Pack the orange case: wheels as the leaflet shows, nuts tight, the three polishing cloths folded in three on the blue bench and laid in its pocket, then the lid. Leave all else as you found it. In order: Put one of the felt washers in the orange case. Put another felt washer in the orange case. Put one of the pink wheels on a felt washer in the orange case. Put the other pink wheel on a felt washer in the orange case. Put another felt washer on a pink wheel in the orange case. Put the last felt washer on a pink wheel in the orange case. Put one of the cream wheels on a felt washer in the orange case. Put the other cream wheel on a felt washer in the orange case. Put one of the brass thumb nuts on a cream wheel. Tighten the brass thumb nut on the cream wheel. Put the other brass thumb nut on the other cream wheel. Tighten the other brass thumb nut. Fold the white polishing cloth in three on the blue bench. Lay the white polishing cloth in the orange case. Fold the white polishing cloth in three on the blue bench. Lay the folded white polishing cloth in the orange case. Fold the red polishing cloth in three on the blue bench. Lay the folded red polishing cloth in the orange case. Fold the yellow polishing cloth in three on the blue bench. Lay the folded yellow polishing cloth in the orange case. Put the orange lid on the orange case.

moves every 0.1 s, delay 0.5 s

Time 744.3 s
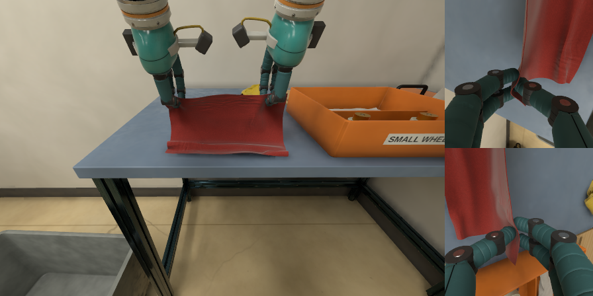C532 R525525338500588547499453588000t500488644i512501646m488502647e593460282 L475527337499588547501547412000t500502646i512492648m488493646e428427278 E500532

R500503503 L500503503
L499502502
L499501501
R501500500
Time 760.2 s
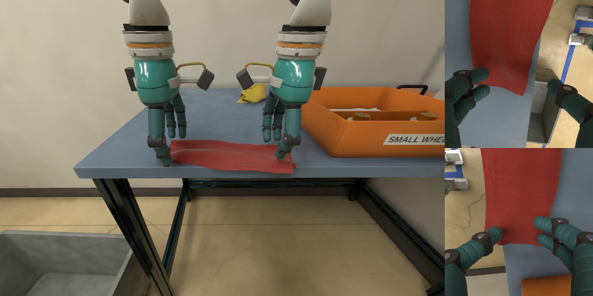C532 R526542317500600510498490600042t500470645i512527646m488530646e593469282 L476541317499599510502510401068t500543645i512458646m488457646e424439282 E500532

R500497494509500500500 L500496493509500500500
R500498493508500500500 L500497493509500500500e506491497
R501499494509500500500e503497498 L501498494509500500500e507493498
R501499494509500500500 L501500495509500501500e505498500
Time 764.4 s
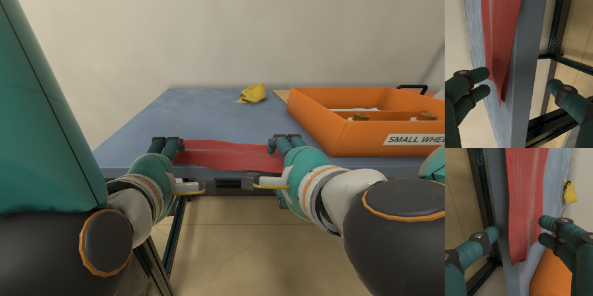C532 R527552311499548588500412548046t500468645i512531647m488531647e592491278 L477554312499547588501588453068t500543645i512458646m488457646e445465289 E500532

R500505499 L499505500e503502500
R501506500 L500505500e503503500
R500504501 L500503500e503501500
R500505500 L500505500
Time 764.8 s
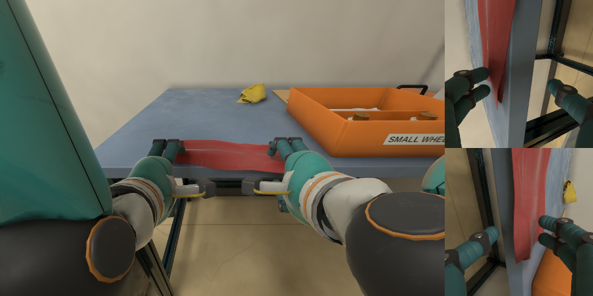C532 R527553310499547588500412547046t500468645i512531647m488531647e592493278 L477555312499547589501589453068t500543645i512458646m488457646e447466289 E500532

R500503500 L500504500
R500502500 L500502500
hold
Lm500502500
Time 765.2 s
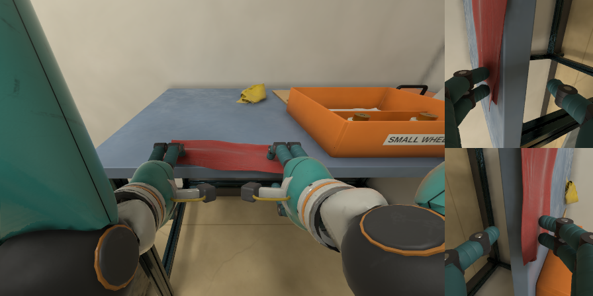C532 R526555310499547588500412547046t500468645i512531647m488531647e591494278 L476557312498547589501589453068t500543645i512458646m488457646e449467289 E500532

Ri500499500m500499500 Lm500503501
Rm500498500
hold
Ri500498500 Li500502500m500504500
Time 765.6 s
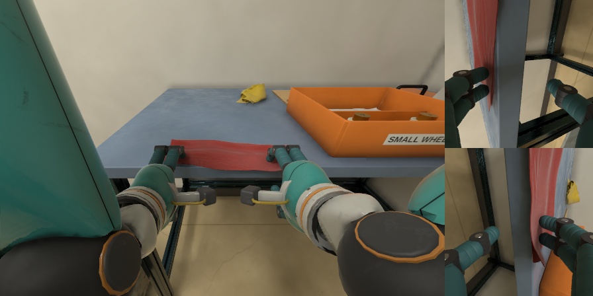C532 R526556310499547588500412547047t500468645i512532647m488532647e591495278 L476558312498546589501589454069t500543645i512457646m488456647e449468289 E500532

Rt500504500i500495500m500495500 Lt500496500i500505500m500505500
R500499500t500505500 L500499500499501500500t500495500
R500498500t500505500i500494500m500495500 L500498499t500495500i500505500
R500498500500500499500t500505500i500494500m500494500 L500497498t500495500i500505500m500505500
R500498500t500505500i500494500m500494500 L501497498t500495500i500505500m500505500
R500498500t500505500i500494499m500494499 L500497499t500495500i500505500m500505500
R500498500t500505500i500493499m500494499 L500497499t500495500i500505500m500505500
R500497499t500505500i500493499m500494499 L500497499t500495500i500505500m500505500
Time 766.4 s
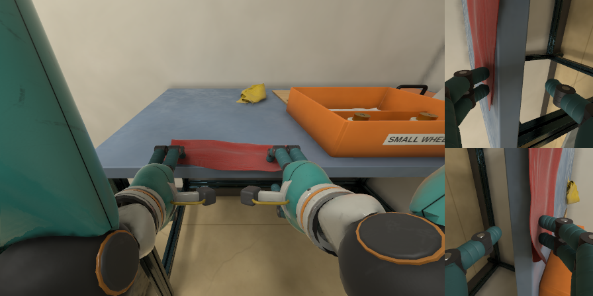C532 R526556310499547588500412547041t500472645i512530647m488530647e591495278 L476558312499547588500588453063t500539645i512459647m488458647e449467289 E500532

R500497499t500505500m500495500 L500497499t500495500i500505500m500505500
R500497500t500505500i500494500m500495500 L500497498t500495500i500505500m500505500
R500497500t500505500i500495500m500495500 L500497498t500495500i500505500m500505500
Rt500505500i500495500m500495500 L500497499t500495500i500505500m500506500
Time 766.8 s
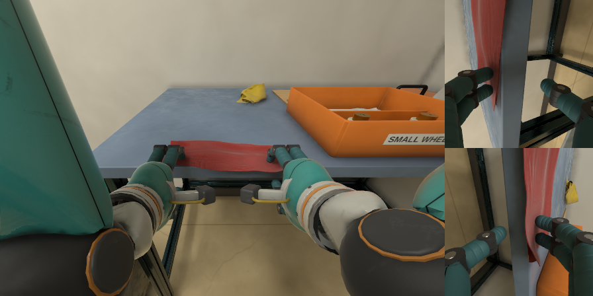C532 R526555309499547588499412547032t500477645i512526647m488526647e591494278 L476557311499547588500588453054t500534645i512463647m488462647e449466289 E500532

R500498499t500505500i500494500m500495500 L500498499t500495500i500505500m500506500
R500497499t500505500i500494500m500495500 L500498499t500495500i500505500m500506500
R500497500t500505500i500494500m500494500 L500497498t500495500i500505500m500506500
R500498500t500505500i500493499m500494500 L500497498t500495500i500505500m500506499
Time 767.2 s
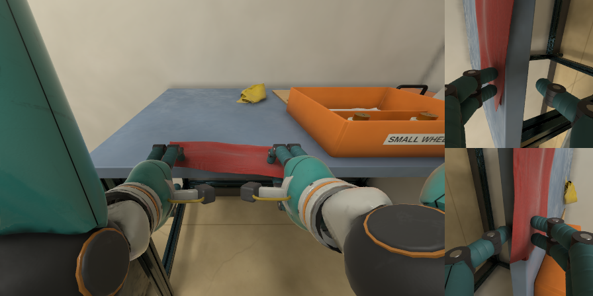C532 R526553309499547588499412547021t500483645i512521647m488521647e592494278 L476555310499547588500588453044t500528645i512468647m488467647e449465289 E500532

R500498500t500506500i500493500m500494500 L500498499t500495500i500505500m500506499
Rt500506499i500493499m500494499 L500498499t500495500i500505500m500506500
R500499501t500507499i500493499m500493499 L500498499t500495500i500505500m500505500
Rt500508499i500492499m500493499 L500498499t500495500i500505500m500505500
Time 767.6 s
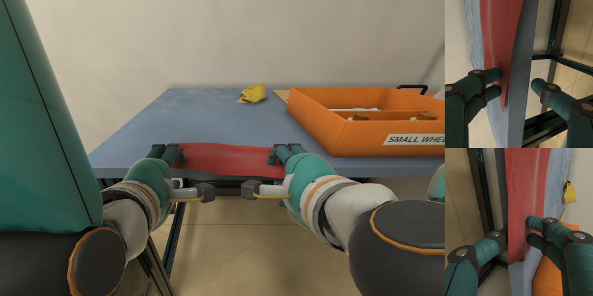C532 R526552309499547588499412547010t500489646i512515647m488516647e592493278 L476554310499547588500588453032t500522645i512474647m488472647e449465289 E500532

Ri500492499m500493499 L500498498t500495500i500505500m500506500
Rt500506498i500496498m500497499 L500497498t500495500i500506500m500506500
Rt500511495i500490496m500491497 L500497499t500495500i500506500m500506500
Rt500517492i500486494m500487495 L500498500t500495500i500506500m500506500
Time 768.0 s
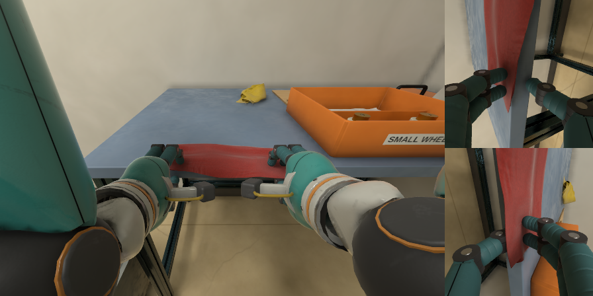C532 R526551308499547588499412547003t500491647i512511648m488511647e592493278 L476553309499547588500588453019t500516645i512480647m488479647e449463289 E500532

Rt500521489i500482492m500483492 L500498499t500495500i500506500m500506500
Rm500484493 Lt500495500i500506499m500507499
Ri500483493 L500500500t500495500i500507499m500508499
Lt500494500i500507499m500508499
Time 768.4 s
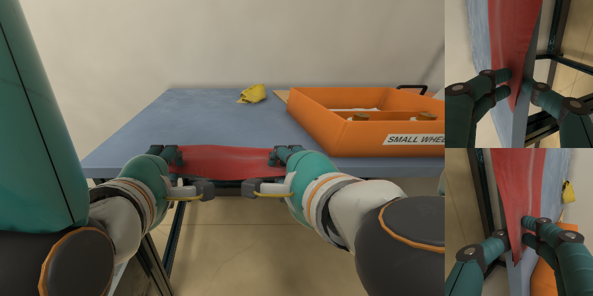C532 R527546311500547588499412547002t500492648i512510649m488510648e592488280 L477547311500547588500588453009t500510645i512485647m488484647e449458292 E500532

Lt500498499i500508499m500504499
Lt500493497i500507497m500508497
Lt500486494i500512495m500513495
Lt500481491i500516493m500517493
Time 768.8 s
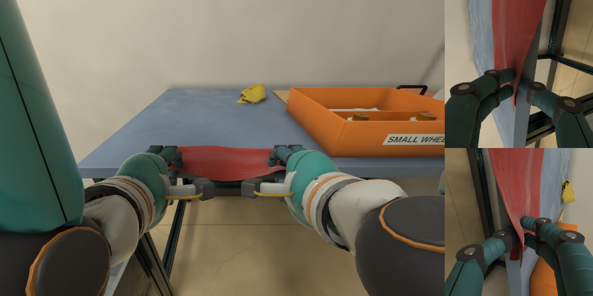C532 R527546311500547588499412547000t500493647i512509648m488510648e592488280 L477546311500547588500588453001t500507646i512489648m488487648e449457292 E500532

Lt500481490i500517493m500518493
hold
Lm500518492
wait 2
R501500502 L500500500
R501498502 L500497499
R500496501500500501500 L500495499499500499500
R500493501e501492502 L500492500498500499500m500517493
R500489502498500500500 L500489501497500500500
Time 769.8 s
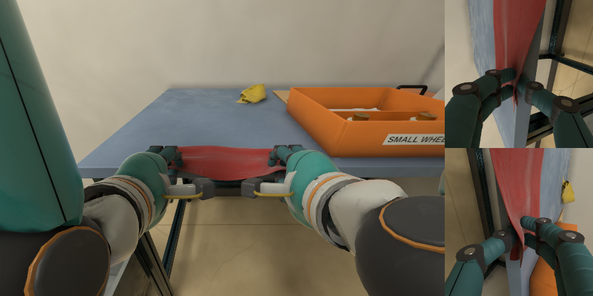C532 R527546311500547588499412547000t500493647i512509648m488510648e592488281 L477545311500546589500589454000t500505647i512489649m488488648e449457292 E500532

R500487503496500500500 L500487502496500500500i500517492
R500486504494500500500 L500485504495500500500
R499483505494500500500 L500483506495500500500
R499482506494500500500 L500482507494500500500
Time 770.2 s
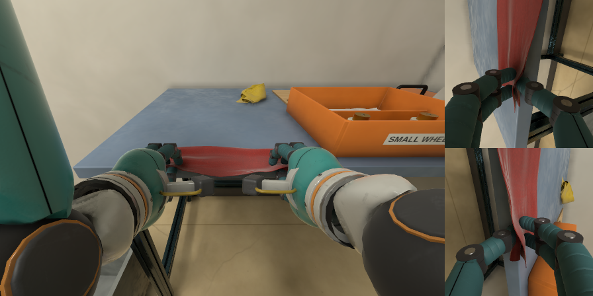C532 R527549308499547588500412547000t500494647i512507648m488509648e592491278 L477548308500548588501588452000t500505647i512489649m488489648e448459288 E500532

R500483507493500500500e505477502 L499483508493500500500
R500483508493500500500e505475501 L500483508493500500500
R500482508493500500500e506477500 L500483508493500500500
R500483508493500500500e506479499 L499483509492500501500
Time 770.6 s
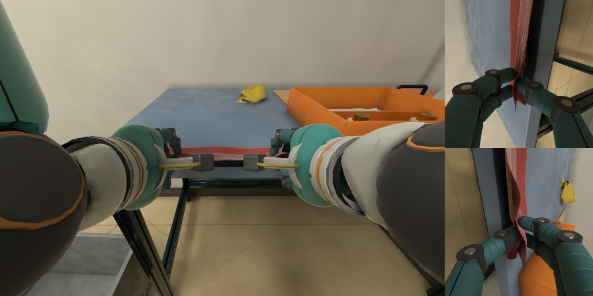C532 R526543310499552585500415552000t500494646i512507648m488509647e594486279 L477543309499553585501585447000t500505647i512489649m488489648e445452288 E500532

R500484508492500500500e505480499 L499484509492500501500
R500482509493500500500e505480498 L500482509493500500500
R500483508493500500500e504481498 L499483508493500500500
R500483508493500500500 L499483509493500500500
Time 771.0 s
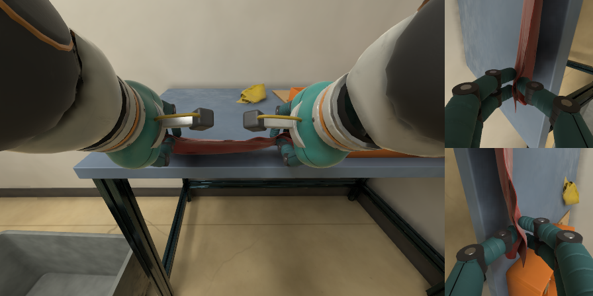C532 R526536313499561579499420561000t500494646i512507648m488508647e596477279 L477535312499561579501579439000t500505647i512489648m488490648e439440284 E500532

R500484508493500500500 L499484508493500500500e488482488
R500483509493500500500 L499483509493500500500e485488490
R500482510493500500500 L499483510493500500500e487489490
R500483510493500500500 L499483511493500500500e493487489
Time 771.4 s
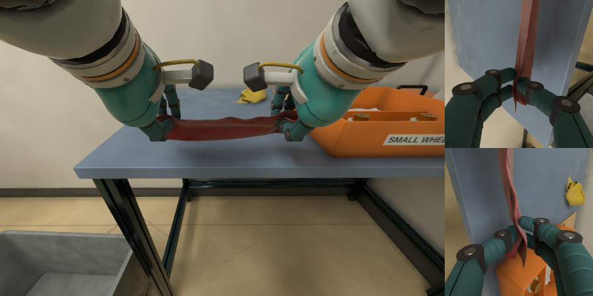C532 R526528317499570571499429570000t500494646i512507648m488508647e599466279 L476527316499571571501571429000t500505647i512489648m488490648e433426278 E500532

R500482511494500500500 L500482510494500500500e497486489
R500484510494500500500 L499484510494500501500
R500485509494500500500 L499486510494500501500
R500485509495500500500 L499486509495500500500
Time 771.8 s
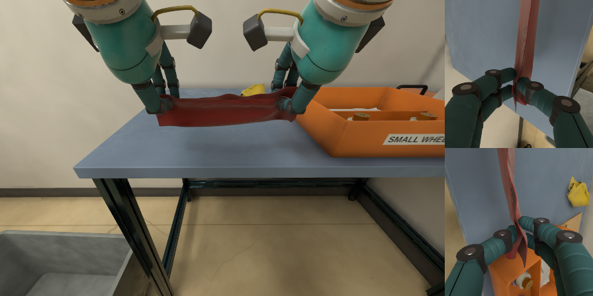C532 R526520320499577563499437577000t500494646i512507648m488508647e600459278 L476520320500578563501563422000t500505647i512489648m488490648e427419273 E500532

R500488508495500500500 L499488508495500500500
R500490507496499500500 L500490506496500500500
R500492505497499500500 L500491505497500500500
R500494504498500500500 L499494504498500500500
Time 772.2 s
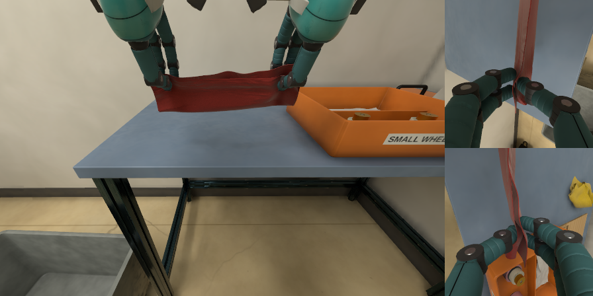C532 R526513325499583556499444583000t500494646i512507648m488508647e599453277 L476512324499583556501556417000t500505647i512489648m488490648e426414269 E500532

R500496503 L499496503498500500500
hold
hold
R501500500
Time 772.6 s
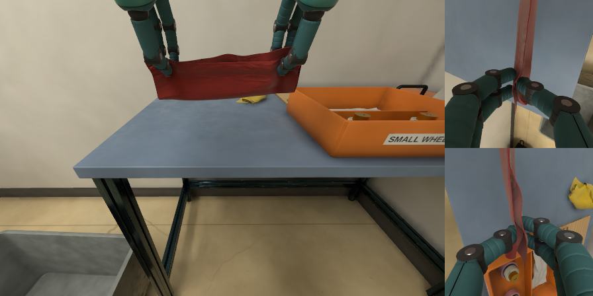C532 R526509328499586551499449586000t500494646i512507648m488508647e599451277 L477508327500586551501551414000t500505647i512489648m488490648e425413267 E500532

L500500500
hold
R500500500 L500500500
hold
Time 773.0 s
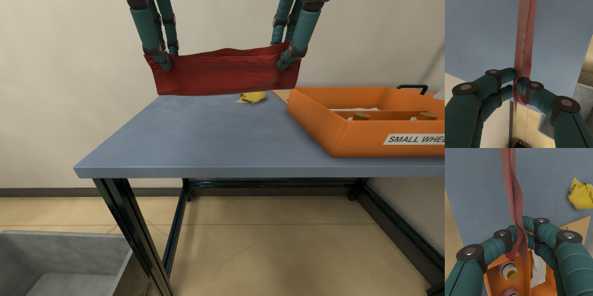C532 R526507329499586550499450586000t500494646i512507648m488508647e598450277 L476506328500587549501549413000t500505647i512489648m488490648e424413267 E500532

B501498500
B503495500
B505492500
B506488500
B508485500
B510482500
B511479500
B513476500
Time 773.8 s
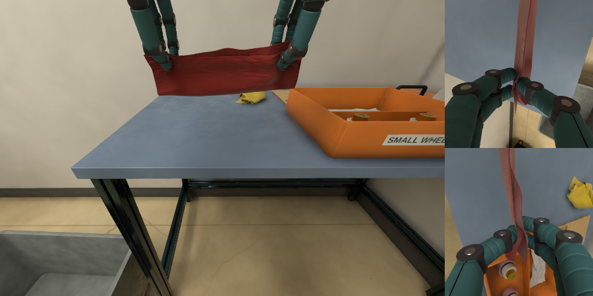C532 R527507329499586550499450586000t500494646i512507648m488508647e599450278 L478506329500587549501549413000t500505647i512489648m488490648e426413268 E500532

B515473500
B516471500
B516469500
B517467500
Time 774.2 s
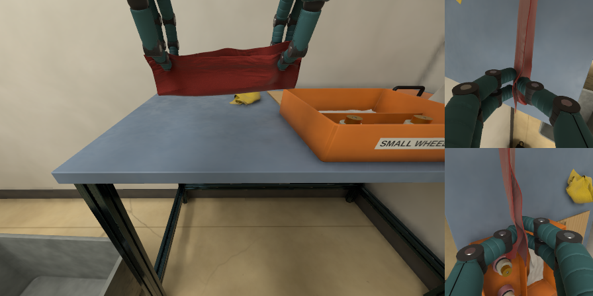C532 R526506330499586550499450586000t500494646i512507648m488508647e598449279 L477505329500587549501549413000t500505647i512489648m488490648e424412268 E500532

B519466501
B520464501
B520463500
B520462500
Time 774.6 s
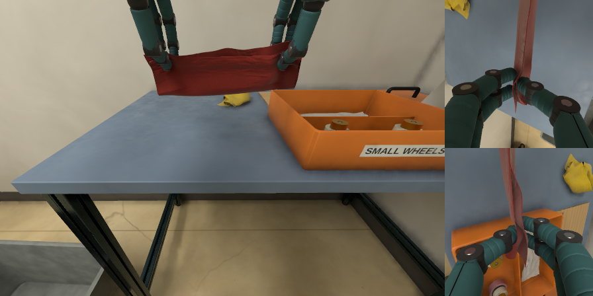C532 R531509332499586550500450586000t500494646i512507648m488508647e601452279 L481508332500587549500549413000t500505647i512489648m488490648e427415271 E500532

B520462500
B521462500
B521462500
B521462500
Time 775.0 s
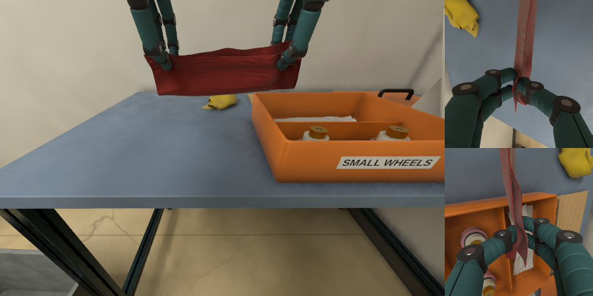C532 R526507330499586550499450586000t500494646i512507648m488508647e596450277 L477506329500587549501549413000t500505647i512489648m488490648e422412267 E500532

B520463500
B519464500
B518465500
B518467500
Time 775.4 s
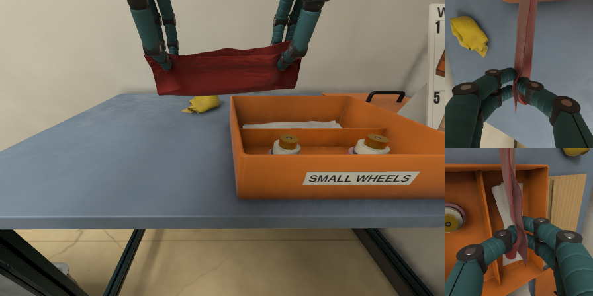C532 R527503330499586550499450586000t500494646i512507648m488508647e599447279 L478503330500587549501549413000t500505647i512489648m488490648e426409269 E500532

B517469500
B516471500
B514474501
B513476501
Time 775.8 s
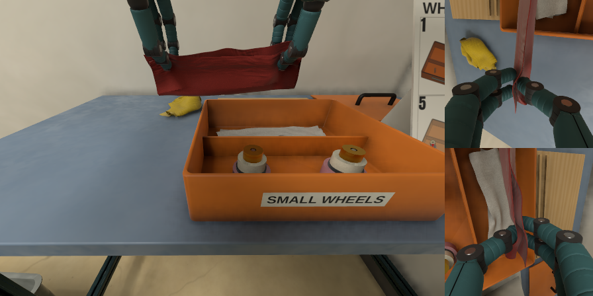C532 R529503332499586550499450586000t500494646i512507648m488508647e601447281 L479503332500587549501549413000t500505647i512489648m488490648e427409271 E500532

B511479500
B510482500
B508485500
B506488500
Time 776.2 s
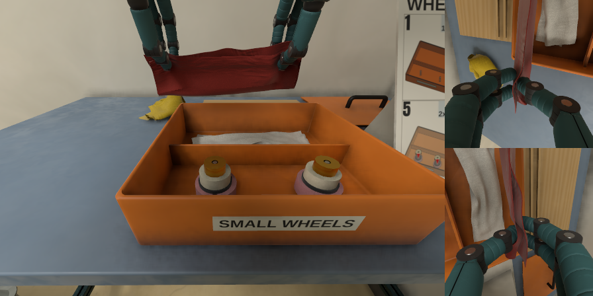C532 R524509324499586550499450586000t500494646i512507648m488508647e594452272 L474508324500587549501549413000t500505647i512489648m488490648e420414262 E500532

B505491500
B503495500
hold
hold
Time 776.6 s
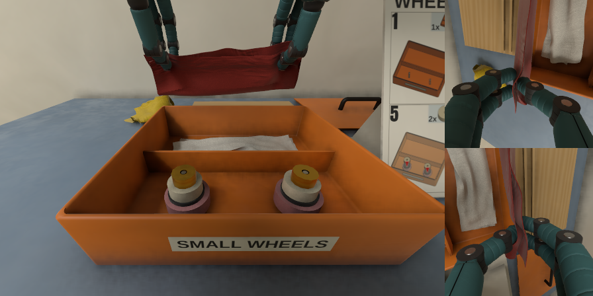C532 R526507330499586550499450586000t500494646i512507648m488508647e598450279 L476506329500587549501549413000t500505647i512489648m488490648e424412268 E500532

hold
hold
hold
R501502501 L501502501
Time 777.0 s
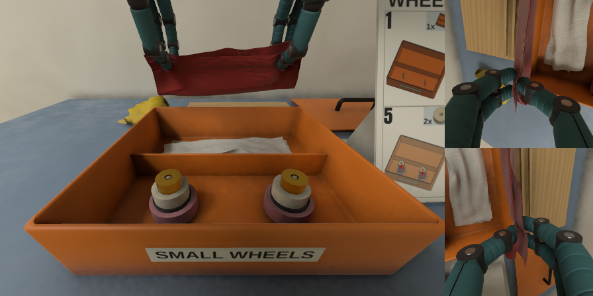C531 R525505330498586550498450586000t500494646i512507648m488508647e598448279 L475504328499587549502549413000t500505647i512489648m488490648e424410267 E500532

R500504501 L500504501
R501506501 L501506501501500500500
R502508501501500500500 L501507501
R502510501 L502510501501500500500
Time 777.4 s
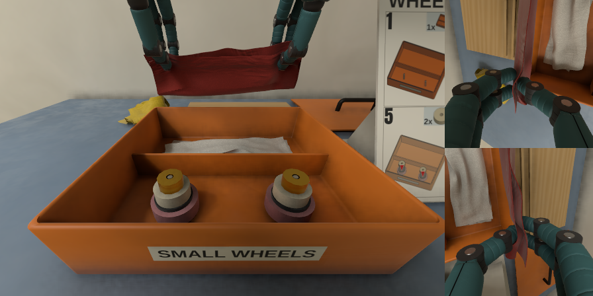C531 R525505330498586550498450586000t500494646i512507648m488508647e598448279 L476504328499587549502549413000t500505647i512489648m488490648e424410267 E500532

R502512501501501500500 L502512502501500500500
R503514502 L502514503502501500500
R503516503501500500500 L503515503502501500500
R503516503502500500500 L503516502502500500500
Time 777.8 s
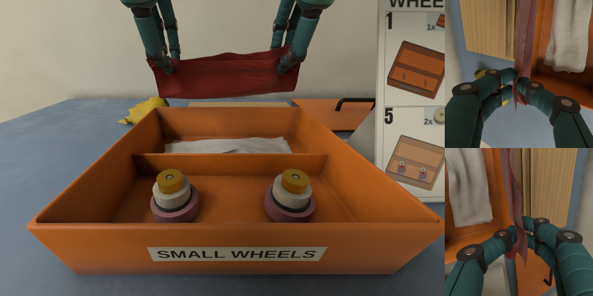C531 R525507330498586551498449586000t500494646i512507648m488508647e598449279 L476506329499587550502550413000t500505647i512489648m488490648e425411268 E500532

R502516502 L502516502
R501517501 L501517501
R500516501 L500516501
R500517500 L500517501e506508506
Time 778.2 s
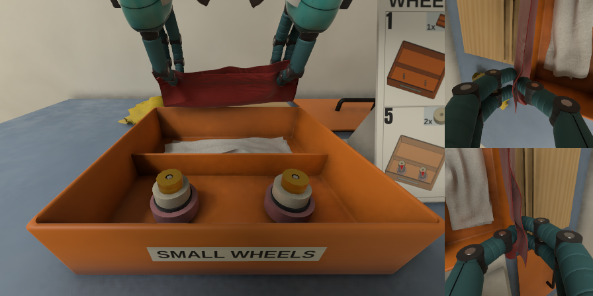C531 R526513331499586552498448586000t500494646i512507648m488508647e599453280 L477512330499586552502552414000t500505647i512489648m488490648e427414271 E500532

R500517500 L500517501
R500517500 L500516500
R500517499 L500516498
R501515497499500499500e498505502 L500515496499500500500
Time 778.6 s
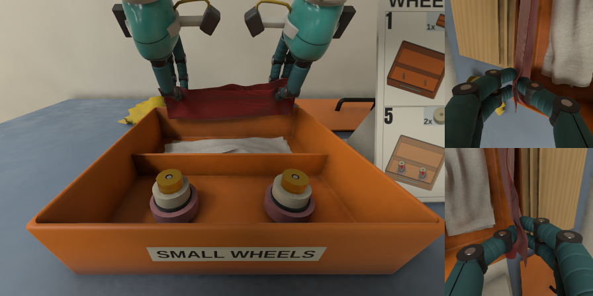C531 R527519331499585553499447585000t500494646i512507648m488508647e599456280 L478519330499585553502553415000t500505647i512489648m488490648e429418274 E500532

R501514494498500500500e499503501 L500514494498500500500
R500513492497500500500 L499514492497500500500
R500512491497500500500 L500512490497500500500
R500511490497500500500 L500510490497500500500
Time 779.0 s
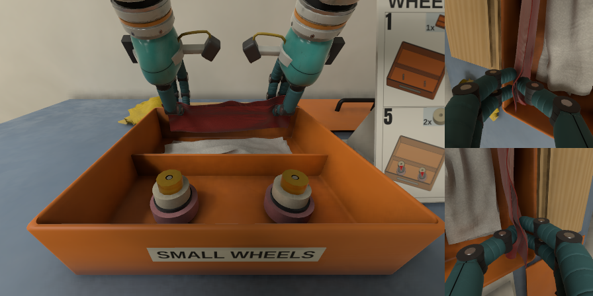C531 R527527331498585553498447585000t500494646i512507648m488508647e598461281 L478526330499585552502552415000t500505647i512489648m488490648e431422277 E500532

R500508490497500500500 L500509491497500500500
R500506492496500500500 L500507493497500500500
R500505494496500500500 L500505494497500500500
R500503496 L500503496497500500500
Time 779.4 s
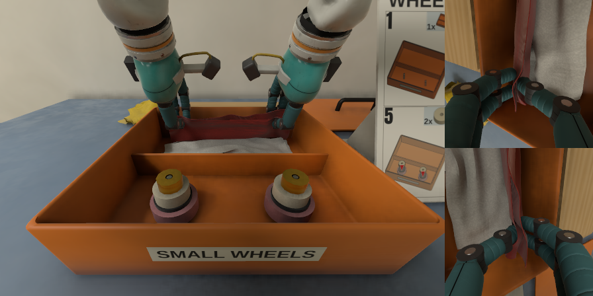C531 R527534328499587550498450587000t500494646i512507648m488508647e598464281 L478533327499587549502549413000t500505647i512489648m488490648e431426279 E500532

R500501497499500500500 L500502497
R500501498499500500500
L500500499
hold
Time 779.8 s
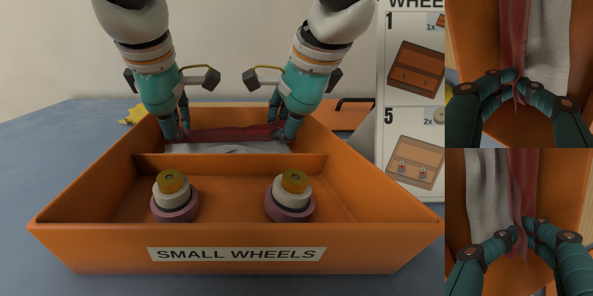C531 R527537324499589545498455589000t500494646i512507648m488508647e598465281 L478536323499589545502545411000t500505647i512489648m488490648e432428280 E500532

hold
hold
Rt500515491i500488494m500488494 Lt500484491i500515493m500514494
Rt500504496i500498497m500497497 Lt500496495i500506496m500505496
